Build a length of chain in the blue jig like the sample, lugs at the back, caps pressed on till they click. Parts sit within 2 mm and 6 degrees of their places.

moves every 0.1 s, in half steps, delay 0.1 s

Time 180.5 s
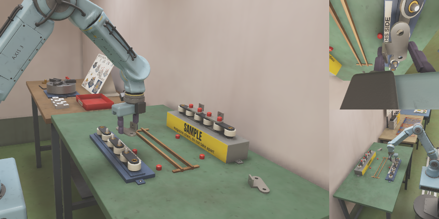C516 R473590493500600500425500434047e426489448

R443494569502528501500
R448504560500522500500
R464520541500514500500
R479530525
R492528509
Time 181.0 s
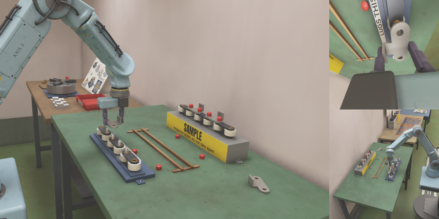C516 R460592509500600500412500452047e420489458

R499520502
R500510500499500502500
hold
hold
hold
R500500500
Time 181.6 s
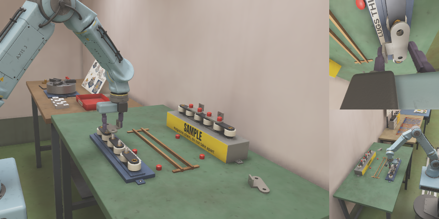C516 R460596510499600500412499452047e421491461

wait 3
R500500500
R500504500
R500508500499500497500
R498510499
R498510499
R501510498
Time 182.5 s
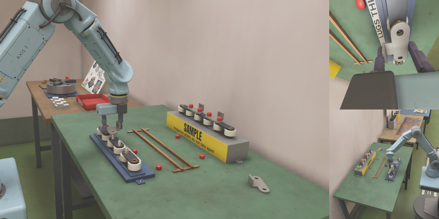C516 R459597510501600500413501452047e421491462

R500508500
R500508500
R500510500
R500510500
R500510500
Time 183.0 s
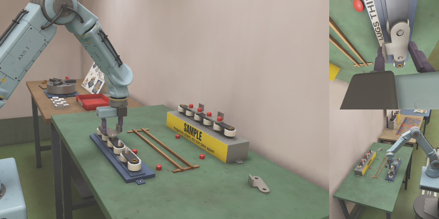C516 R460600509501600500413500452047e423492463

R500508500
R500506500
hold
hold
R500500500500500500500
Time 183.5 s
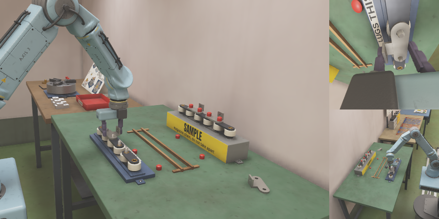C516 R460602509501600499413500452047e423493464

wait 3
R500500500500500500514
R500500500500500500508
hold
hold
R502500501
R503500502
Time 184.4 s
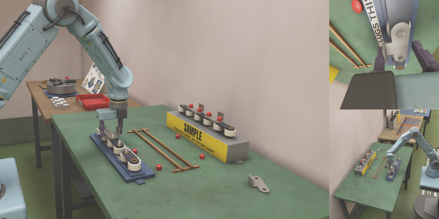C516 R460602509501600499412500452056e423493464

R503496502
R502486501
R500474500
R500460500
R500456500
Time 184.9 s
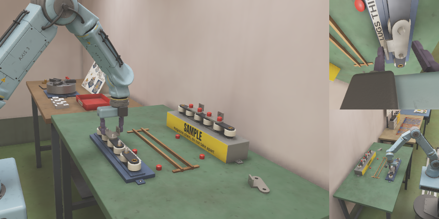C516 R460599510501600499412500452056e422492463

R500466500
R500480500
R500492500
hold
hold
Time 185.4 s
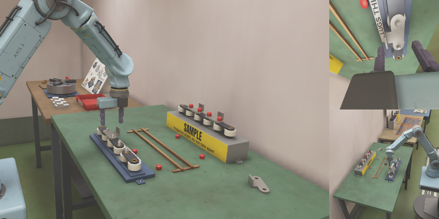C516 R460591510501600499412500452056e419489460

hold
B500495500
B500484500
B499471500
B499459500
B499449500
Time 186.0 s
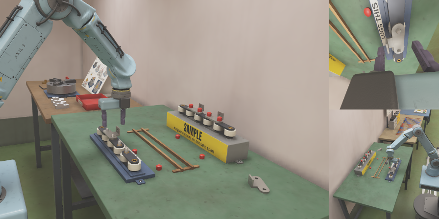C516 R463591504501600499412500452056e422489455

R503500499502498501500 B498444500
B499441500
R500500500500500500500 B499441500
B498443500
B499451500
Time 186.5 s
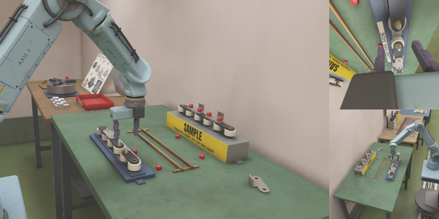C516 R478591478500600499413500451056e437489428

B500461500
B499472500
B499484500
hold
hold
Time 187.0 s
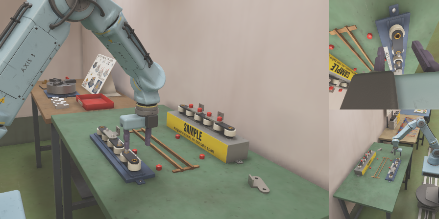C516 R488591460500600499413500451056e447489411

hold
hold
hold
hold
R503490499
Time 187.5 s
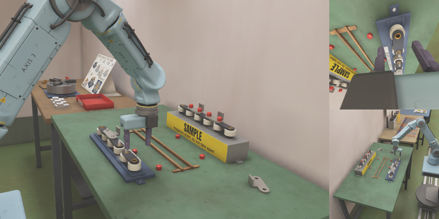C516 R487591461500600499413500451056e447489411

R507480500500496500500
R520478498500488500500
R535484495500480500503
R538492495500472500500
R538496495500466500500
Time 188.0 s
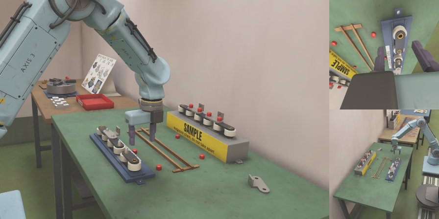C516 R492587460500600499417500444058e448489409

R535500495500464500500
R535504495500464500500
R534504497500464500500
R535506495500464500500
R538506495501464498500
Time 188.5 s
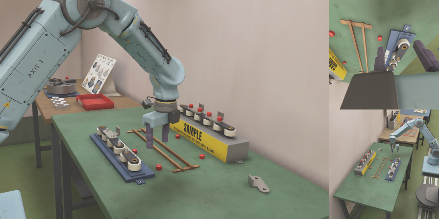C516 R502587459500600499440500420059e455493407

R535506495501464498500
R533506496500464500500
R534506497500464500500
R535508495500464500500
R535508495500464500500
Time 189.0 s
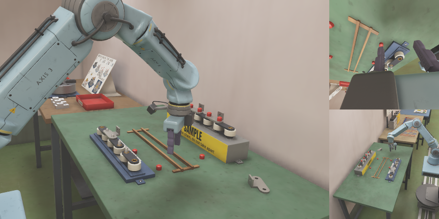C516 R511589457500600500472500404059e462497405

R535506495501464498500
R535506495499464497500
R533506496500464500500e529524489
R534508497500464500500e530524488
R536508493500464500500
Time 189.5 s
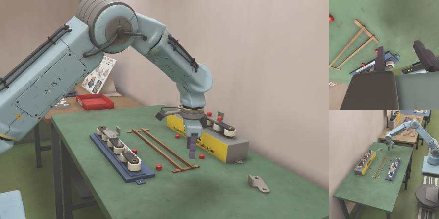C516 R521591456500600500507500400059e470503403

R535506495500464500500
R535506495500464500500
R535508495501464498500
R535508495501464498500
R535506495500464500500
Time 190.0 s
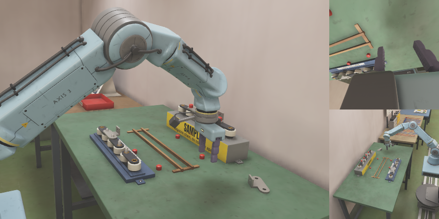C516 R531593455500600500540500408059e477510402

R535506495500464500500
R534508494498464499500
R535508495500464500500
R534506497501464498500
R535508495501464498500
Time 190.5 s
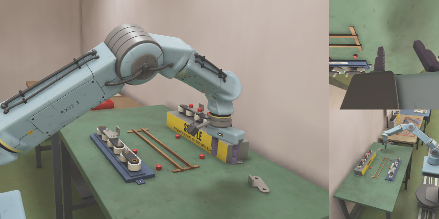C516 R540595454500600500569500428059e483517401

R535506495500464500500
R535508495500464500500
R534508494500464500500
R534508494500464500500
R534510497499464497500
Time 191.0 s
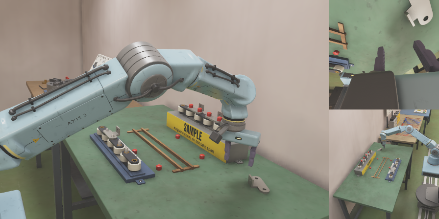C516 R550596452500600500590501456059e488526402

R534510497499464497500
R534510494500464500500
R534514494500466500500
R533516496500466500500
R532518498500472500500
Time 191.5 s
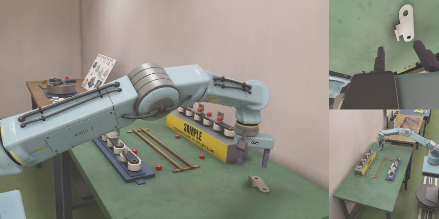C516 R559599451500600500599500489059e492537406

R531524495500478500500
R521524496500488500500
R510522499501494498500
R504512500
hold
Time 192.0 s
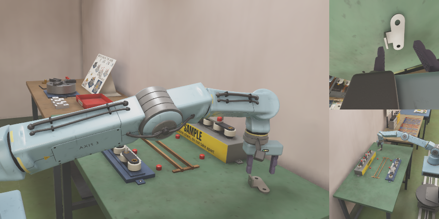C516 R565605450500600500600500507059e494549410

hold
hold
hold
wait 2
R500510500499500502500
R499522502
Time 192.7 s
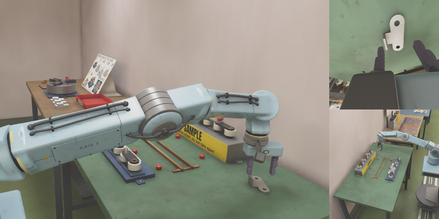C516 R566606450500600500600500507059e494550410

R501534503
R500540500500502500500
R500534500
R500520500
R500510500
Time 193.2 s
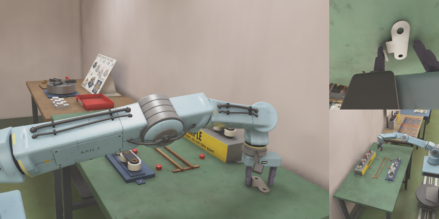C516 R566614450499600500600501506059e495554410

hold
hold
R500500500500500500460
R500500500500500500460
R500500500500500500460
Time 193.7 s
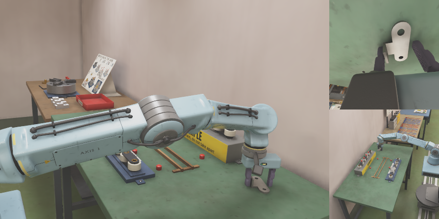C516 R566615450500600500600500506052e495554410

R500500500500500500460
R500500500500500500490
R500500500500500500490
R500500500500500500490
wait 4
R497488501
R492476502500502500500
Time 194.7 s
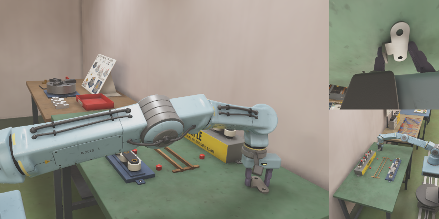C516 R566615450500600500600500506047e496554410

R477468507500512500500
R464466514500522500500e490438478
R459470515500530500500e489440480
R458478512500534500500e486444485
R459484515500536500500e484452491
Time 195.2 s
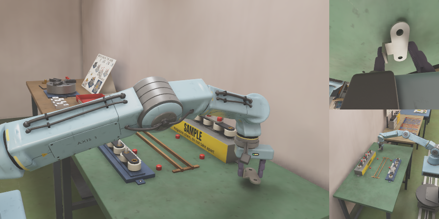C516 R559608453500600500600500491047e493542406

R459486515500536500500
R460488513500536500500
R462488513500536500500
R460490513500538500500
R459490515499538502500
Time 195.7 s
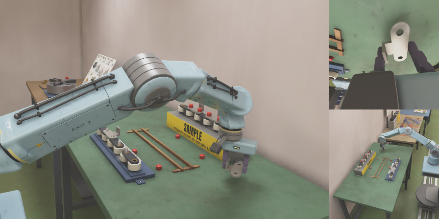C516 R548605456500600500591500458047e489530404

R460490513499536502500
R459492515500536500500
R460492513500536500500
R460490513500536500500
R460490513500536500500
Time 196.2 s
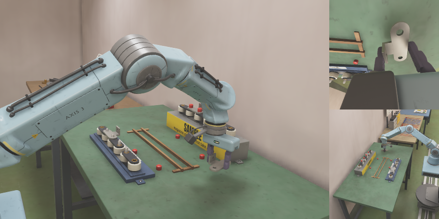C516 R537602460500600500571500429047e483521406

R460490513500536500500e482476503
R460492513500536500500
R461492514499536502500
R459490515499536502500
R460490513500536500500
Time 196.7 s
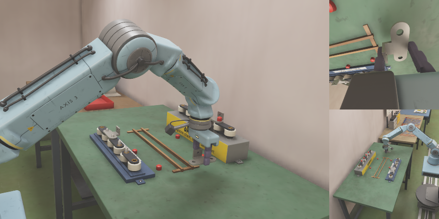C516 R526600464500600500542500409047e478514408

R461490512500536500500
R459492515500536500500
R460492513500536500500
R460490513500536500500
R461490512500536500500
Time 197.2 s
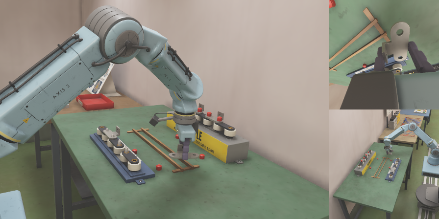C516 R514598468500600500508500400047e470507411

R460492513499536502500
R460490513499536502500
R460490513500536500500
R460490513500536500500
R460492513499536502500
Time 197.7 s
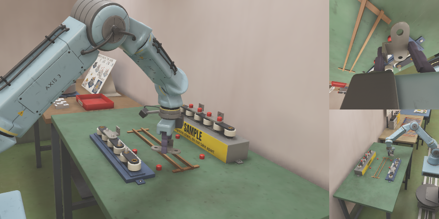C516 R504596472501600500473500404047e462502415

R460492516500536500500
R460492513500536500500e476486509
R460492513499536502500
R460492513499536502500
R460494513500534500500
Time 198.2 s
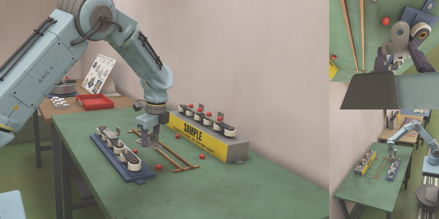C516 R493593475500600500442500419047e455498418

R460492513500534500500
R460494513500536500500
R457498514500534500500
R457504514499528502500
R458510512499520502500
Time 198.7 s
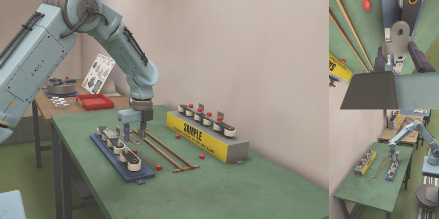C516 R481592479501600500418500443047e446494422

R472516509500512500500
R485516505
R497510501
hold
hold
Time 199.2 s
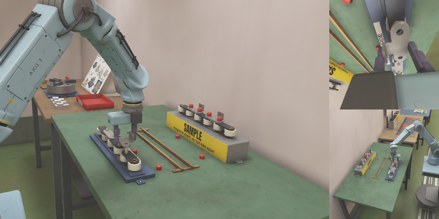C516 R475596481500600499413500452047e443495425

hold
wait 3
R499500502
R501504503
R501508503
R501508503497500501500
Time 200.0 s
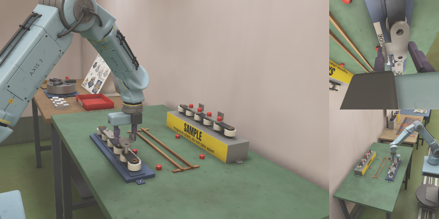C516 R475597482500600499413500451047e444495425

R499508502
R500508500
R501510498
R500510500
R500508500
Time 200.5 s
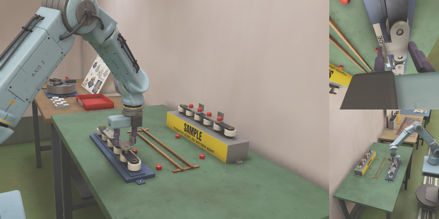C516 R475599482500600498413499451047e444496426

R500508500
R500508500
R500508500
R500506500
hold
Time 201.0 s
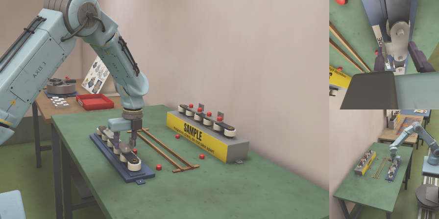C516 R475602482500600498413499451047e445497427

hold
R500502500500500500514
R500502500500500500509
hold
hold
hold
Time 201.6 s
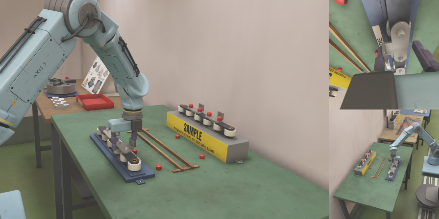C516 R475602482500600498413499451057e445498428

R503498502
R505496503
R503488502
R500476500
R500458500
R503448499500502500473e493480477
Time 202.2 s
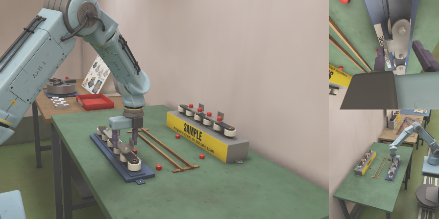C516 R476599482500600498413499451057e444497427

R510456494500508500500
R520472489502516501500
R529492482502524501500
R536504477500530500500
R541514478500534500500
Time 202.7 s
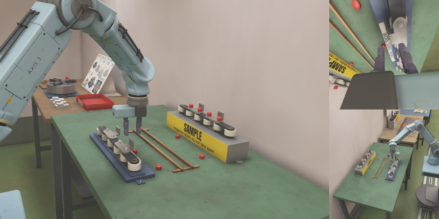C516 R480590480500600499408499462030e444493422

R541520478500534500500
R542522476503534499500
R542522476503534499500
R540526475500536500500
R538528478500536500500
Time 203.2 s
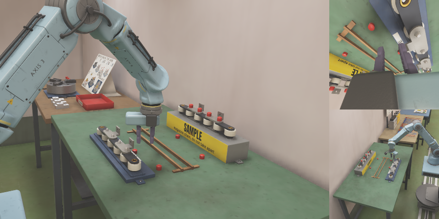C516 R491595473500600500400500494030e448496422

R533528483501534498500
R531532483502530501500
R521538487502524501500
R514538492500518500500
R506532497500510500500
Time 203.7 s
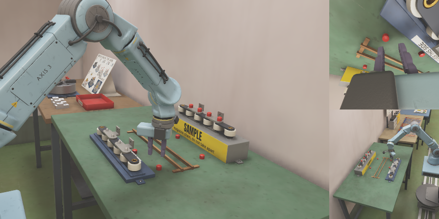C516 R500604468500600501403499524030e454501424

R503522499
R501512498
hold
hold
hold
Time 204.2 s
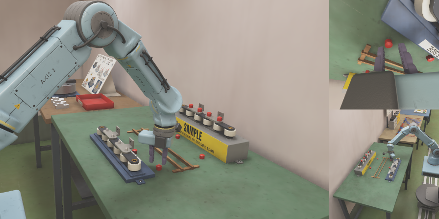C516 R501609468500600501404500528030e455503426

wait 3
R499512502
R499522502498500499500e509512505
R500524500
R501520498
R500512500
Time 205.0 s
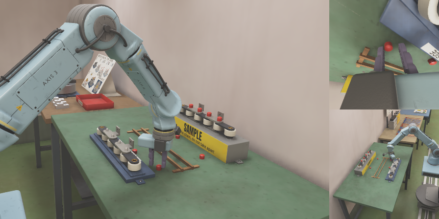C516 R500613468500600500404500528030e457505427

hold
hold
R500500500501500498471
hold
R500500500500500500500
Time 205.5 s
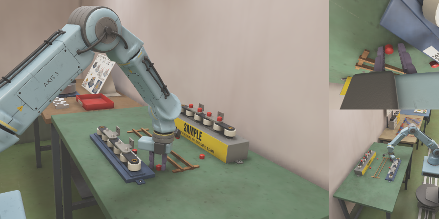C516 R500614468501600500404501528024e457506428

hold
hold
hold
hold
hold
R500488500
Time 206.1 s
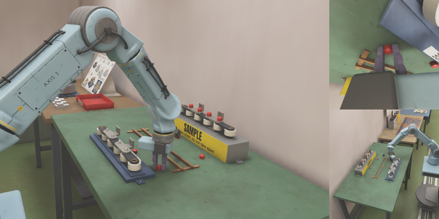C516 R500614468501600500404501528017e457506428

R500474500
R497454501
R495440504500498500500
R480432518500488500500
R461436535500480500500
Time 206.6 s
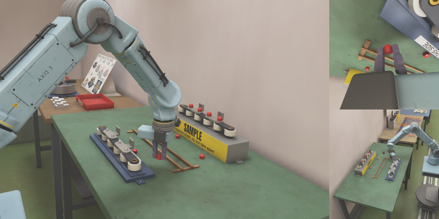C516 R500603469501600500403501526017e454501425

R442446552500472500500
R431458562499468502500
R427466566497466501500
R425472568500466500500e472496516
R423474568500466500500e475498518
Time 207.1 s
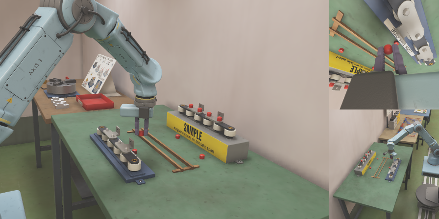C516 R482590485500600500400500497017e443496427

R427476569500466500500
R423476571500464500500
R426478568500466500500
R425482568500468500500
R431492562500470500500
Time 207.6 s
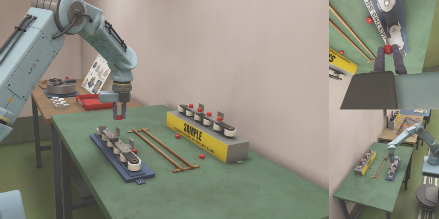C516 R462584503500600500406500465017e436497433

R443510550502476501500
R462528533502486501500
R480542518500494500500
R493550508500498500500
R499542502
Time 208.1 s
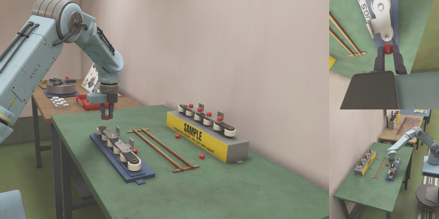C516 R450590513500600500413500451017e432502442

R503528499
R501512498
hold
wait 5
R499502502
R499506502
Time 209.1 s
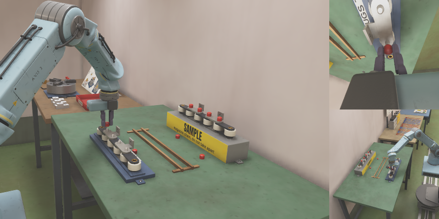C516 R451595513500600500413500451017e433504444

R500510500
R502510501
R502510501
R500510500498500499500
R500510500
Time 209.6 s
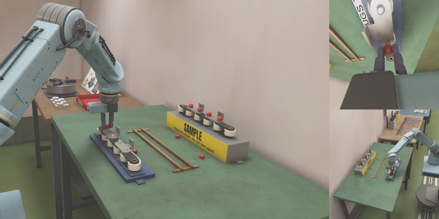C516 R451598514500600500413500451017e433506445

R500508500e507504500
R500510500
R500510500
R499510502
R500514500
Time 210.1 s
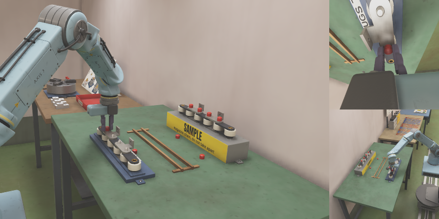C516 R451600514500600500413500451017e434507445

R500514500
hold
R500510500
R499506502
R499504502
hold
hold
R500500500
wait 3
R500500500500500500514
R500500500500500500509
hold
hold
